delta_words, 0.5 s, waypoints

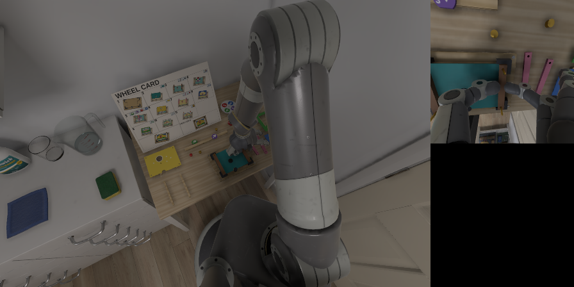R 129 832 407, 12 99 6, 89 -14 44, 6, tips 0 -16 158, 30 113 166, 0 14 161, -30 113 166. Base. Head 20 62. Camera 860, 0 88 47, 100 0 0

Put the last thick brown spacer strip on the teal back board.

R up 4 open 11t500493500i500504497m500507500r500503498 B500500500
